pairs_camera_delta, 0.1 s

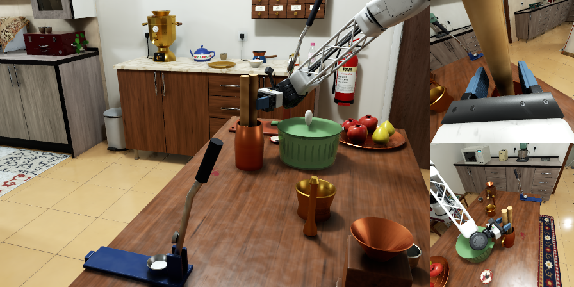R 136 -150 1356, -80 24 -55, -60 -28 75, 58. Camera 605, -2 -93 -36

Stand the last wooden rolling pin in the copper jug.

position x=+0 y=+0 z=+0 grip=+13
